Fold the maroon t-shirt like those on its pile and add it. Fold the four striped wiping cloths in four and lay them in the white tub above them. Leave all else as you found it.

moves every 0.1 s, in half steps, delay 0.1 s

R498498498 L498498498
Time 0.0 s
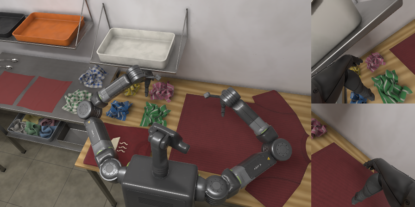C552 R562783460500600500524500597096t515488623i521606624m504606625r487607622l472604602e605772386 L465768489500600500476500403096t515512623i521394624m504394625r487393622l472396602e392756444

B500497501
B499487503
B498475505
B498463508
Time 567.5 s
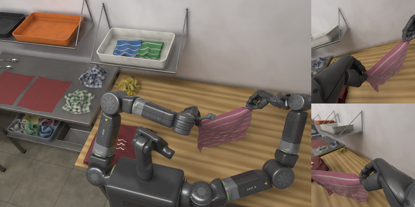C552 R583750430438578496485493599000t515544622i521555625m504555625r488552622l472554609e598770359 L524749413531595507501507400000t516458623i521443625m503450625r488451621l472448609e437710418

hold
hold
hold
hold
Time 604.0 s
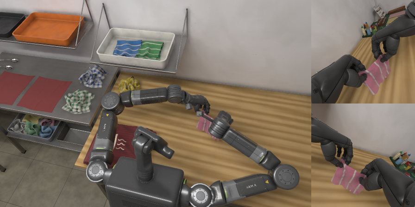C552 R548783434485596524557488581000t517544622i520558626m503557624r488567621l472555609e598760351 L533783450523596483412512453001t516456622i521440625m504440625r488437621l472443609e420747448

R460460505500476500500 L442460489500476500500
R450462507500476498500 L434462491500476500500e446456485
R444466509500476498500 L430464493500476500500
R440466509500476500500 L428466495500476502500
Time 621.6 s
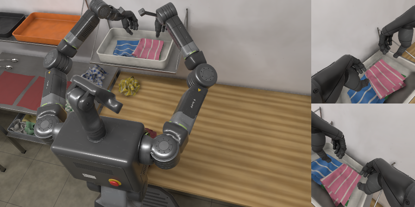C552 R483700516476597510507491599023t514528624i521566625m504566625r488566622l472568609e527694426 L452700525525597495450509414023t515472624i521434625m504434625r487434622l472432609e372692464

R500498498
hold
hold
hold
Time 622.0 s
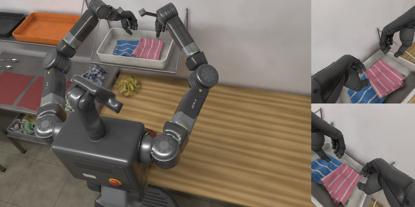C552 R483700516476597510507491599023t514528624i521566625m504566625r488566622l472568609e527694426 L452700525525597495450508414023t515472624i521434625m504434625r487434622l472432609e372692464

hold
L500496496
hold
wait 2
R508496484500498502500 L490494488502500500500r500499500
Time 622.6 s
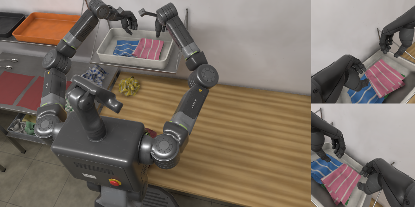C552 R483700516476597510507491599023t514528624i521566625m504566625r488566622l472568609e527694426 L452700525525597495450508414023t515472624i521434625m504434625r487434622l472432609e372692464

R518492468500498504500 L478492480506498500500t500501500i500499500m500499500l500499500
R533490448500498508500 L462492467508494502500
R539490435502496512500 L455492459510492502500t500502500i500498500m500499500r500499500
R545492429502494514500 L449494455510490502500i500499500m500499500l500499500
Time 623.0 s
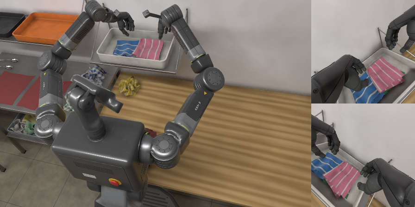C552 R488699508471595510505491599023t514528624i521566625m504566625r488566622l472568609e536697421 L446699520524597500452512413025t515473624i521433625m504433625r487433622l472431609e363694463

R545496429500494514500 L447496455510490502500i500499500m500499500r500498500l500499500
R547498429500496516500 L447498455510490502500m500499500
R547498431500496516500 L445498455510492502500t500501500i500499500m500499500l500499500
R547500431500498518500e555526439 L447502455508490504500
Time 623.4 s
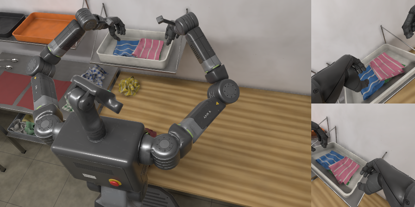C552 R497699494461592510503491600023t514528624i521566625m504566625r488566622l472568609e548704410 L435699511523597509458518411027t515474624i521432625m504432625r487431622l472430609e350696459

R545502431498498520500t501500500i500499500 L447504455508490504500i500499500m500499500r500499500l500498500
R547506429498498520500 L445508453508490504500e440504471
R547510431498496520500 L445512455510490504500t501501500i500499500m500499500e442504469
R549512433500498520500 L443516455510490504500e444508467
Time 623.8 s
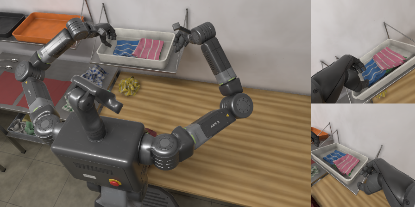C552 R506700481449586508503492600023t515528624i521565625m504566625r488566622l472568609e558709397 L424701503519597517464523410029t515475624i521431625m504431625r487430622l472428609e338696453

R547512435500498520500 L445518455510490504500t500501500i500499500m500499500r500499500e446508465
R539512445500498516500 L453514461506492504500
R527508458498498512500 L466510472504494504500
R514504478 L480506486502496502500
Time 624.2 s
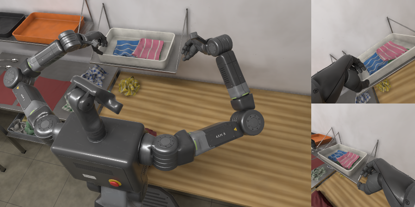C552 R514702470440580508503493600023t515528624i521565625m504566625r488566622l472568609e564714384 L415704496516596523469527409031t515476624i521430625m504430625r487429622l472428609e329698447

hold
R500500498500500502500
hold
R498498498500500500500
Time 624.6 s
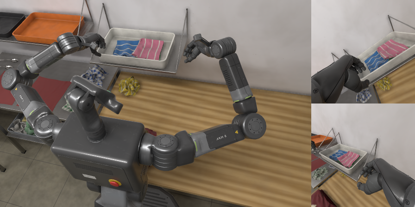C552 R515702469438578507503493600023t515528624i521565625m504566625r488566622l472568609e565715382 L414704496515596524470527409031t515476624i521430625m504430625r487429622l472428609e329698447

B498497500
B492488499
B484475499
B476464498
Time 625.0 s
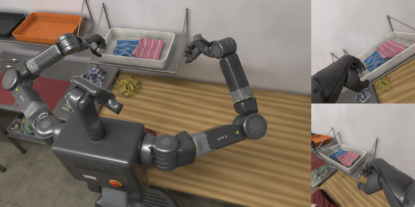C552 R517702466439579507503494600023t515528624i521565625m504566625r488566622l472568609e569715378 L417705493516596523470527409031t515476624i521430625m504430625r487429622l472428609e333698442

B471456498
R510498488 B468452497
B469454497
B472459498
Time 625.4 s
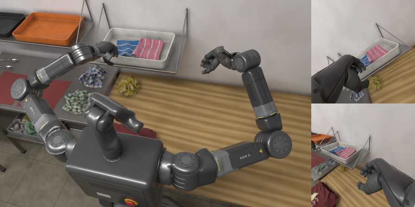C552 R537702445439578508504493600023t515528624i521565625m504566625r488566622l472568609e585715359 L436704472515596524468528409031t515476624i521430625m504430625r487429622l472428609e349698426

B478467499
B487480499
hold
hold
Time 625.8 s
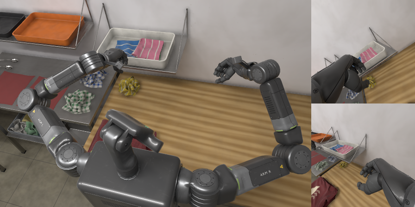C552 R544702435439578508504493600023t515528624i521565625m504566625r488566622l472568609e592715350 L444704463515596524468528409031t515476624i521430625m504430625r487429622l472428609e356698416

hold
hold
hold
hold
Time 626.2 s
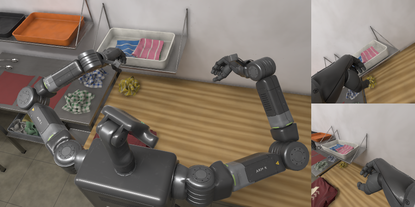C552 R542702438439579508504493600023t515528624i521565625m504566625r488566622l472568609e592715350 L442705466516596523468527409031t515476624i521430625m504430625r487429622l472428609e357698417

hold
hold
hold
hold
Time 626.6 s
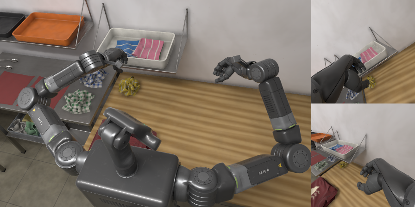C552 R543702437439579508504493600023t515528624i521565625m504566625r488566622l472568609e592715350 L443704465515596523468527409031t515476624i521430625m504430625r487429622l472428609e357698417

hold
hold
R500504496e498510502 L500502496e502510500
R500512496e498522506 L500512496e506528506
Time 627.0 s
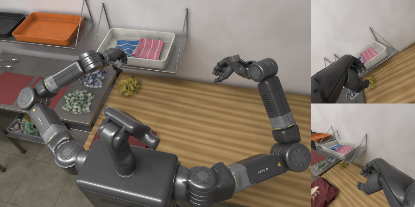C552 R543703437439579508504493600023t515528624i521565625m504566625r488566622l472568609e592715350 L443704465516596523468527409031t515476624i521430625m504430625r487429622l472428609e357699417

R498524498e496536508 L500524498e508544508
R498532500e496544508 L498534500e508554510
R498542500e498550504 L498542500e506556508
R498554498e500558504 L498554498e506566508
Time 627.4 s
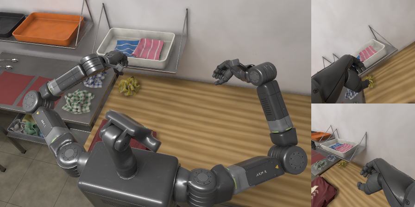C552 R543709437439579508504493600023t515528624i521565625m504566625r488566622l472568609e591723351 L443711465516596523468527409031t515476624i521430625m504430625r487429622l472428609e358708419

R500554498e500560504 L500554498e506566508
R500548498e500556506 L500548498e506562510
R500546498500500500500e500554508 L500548498e506560510
R498546500e500554508 L498546498e506558510
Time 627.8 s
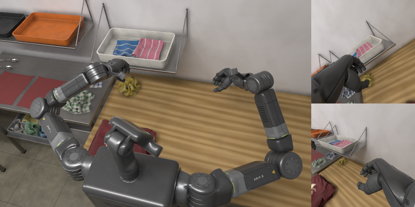C552 R543720437439579508504493600023t515528624i521565625m504566625r488566622l472568609e591735352 L443722465516596523468527409031t515476624i521430625m504430625r487429622l472428609e359721421

R498542500e500550508 L498542500e506554510
R498540498e502548508 L498540500e506550510
R500542498e502550508 L500542498498500500500e506552512
R500546498e504552506 L500546498e506556512
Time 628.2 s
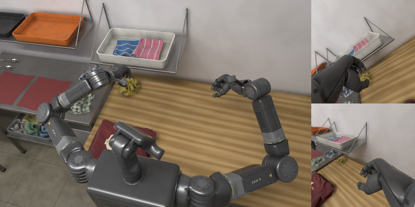C552 R543729438439579508504494600023t515528624i521565625m504566625r488566622l472568609e592745354 L443731466515596523468527409031t515476624i521430625m504430625r487429622l472428609e360732422

R500544500e504552508 L500546498e506556512
R498544500e504552510 L498546500e506556512
R498546498498500500500e504554510 L498546500e506558514
R498548498e504556508 L500548498e506558514
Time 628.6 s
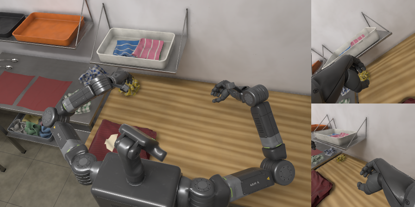C552 R543739438439579508504494600023t515528624i521565625m504566625r488566622l472568609e592756355 L443741466516596523468526409031t515476624i521430625m504430625r487429622l472428609e361743425

R500544498e504552508 L500544498e508554514
R500540498e506548508 L500540498e506550514
R500540498e506550508 L498540498e508552516
R498540498e506552510 L498542498e508554518
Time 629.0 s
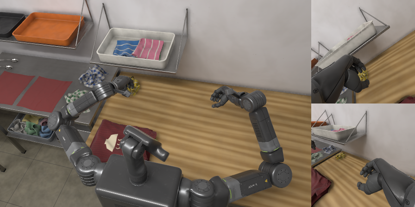C552 R543748438439579507504494600023t515528624i521565625m504566625r488566622l472568609e593766357 L443750466515596523468526409031t515476624i521430625m504430625r487429622l472428609e362754428

R498542498e506554510 L498542498e508556518
R498544498e506554510 L498544498e508554518
R498542498e508552510 L498542498e510554520
R498544498e508554510 L500544498e510556522
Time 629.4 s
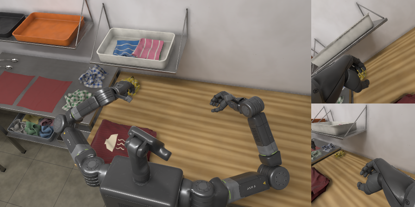C552 R543757438439579507504494600023t515528624i521565625m504566625r488566622l472568609e595776359 L443759466516596523468527409031t515476624i521430625m504430625r487429622l472428609e363765431

R498542496e508556512 L498542496e512558524
R500536496502500500500e508552516 L498536496e516554526
R498524496e508546520 L498526494e518548528
R498514496e504532518 L498514496502500500500e516532522
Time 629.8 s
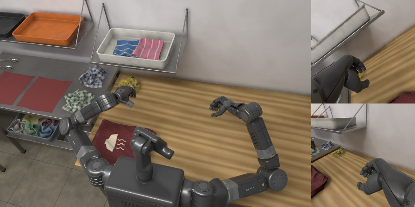C552 R543764438439579508505494600023t515528624i521565625m504566625r488566622l472568609e596786362 L443766465516596523469527409031t515476624i521430625m504430625r487429622l472428609e366776436

R496502494 L498502494e512516512
hold
hold
R500502498500500500500
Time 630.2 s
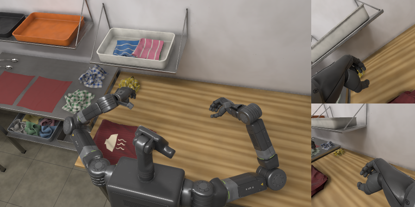C552 R543764437439579508504493600023t515528624i521565625m504566625r488566622l472568609e596788363 L443766465516596524469528409031t515476624i521430625m504430625r487429622l472428609e367777438

L500502502
hold
L498504502500502500500
L496516512502506500500e472504482
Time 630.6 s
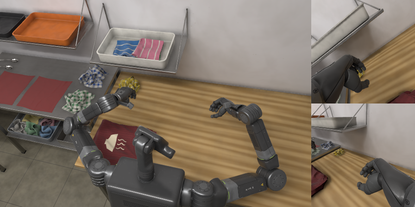C552 R543765437439579508504493600023t515528624i521565625m504566625r488566622l472568609e596788363 L443767465516596523468527409031t515476624i521430625m504430625r487429622l472428609e367778438

L494534526502512500500t500501500l500499500e458512469
L491552542502518502500e453526461
L489562554502522502500
L489564560504524502500
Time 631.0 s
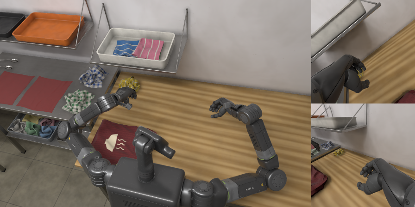C552 R543765437439579508504493600023t515528624i521565625m504566625r488566622l472568609e596788363 L442776473517596523458528414031t515476624i521430625m504430625r487429622l472427609e359782431

L487562562504526502500i500499500m500499500
L487556564502526502500
L487554568502526502500t500501500r500499500
L489552572500526502500
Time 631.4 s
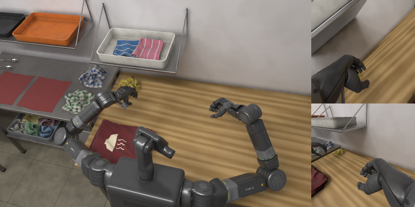C552 R543765437439579508504493600023t515528624i521565625m504566625r488566622l472568609e596788363 L439788486519596521443528423032t515477624i521429625m504429625r487429622l472427609e355788426

L489550574500528504500l500499500
L487548578500530506500
L489540568500526506500
L493520538
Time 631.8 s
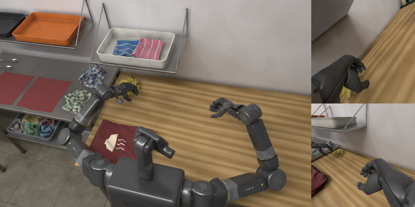C552 R543765437439579508504493600023t515528624i521565625m504566625r488566622l472568609e596788363 L437798501520597516428525435033t515477624i521429625m504429625r487428622l472426609e360792429

L498504512
hold
hold
hold
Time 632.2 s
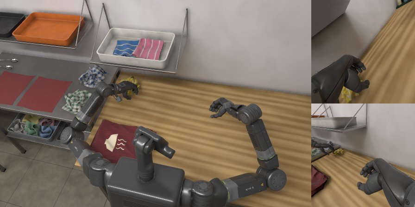C552 R543765437439579508504493600023t515528624i521565625m504566625r488566622l472568609e596788363 L437798502519597516427525436033t515477624i521429625m504429625r487428622l472426609e361792430

hold
L500500498500502500500
L500500500
L500500500500500500500
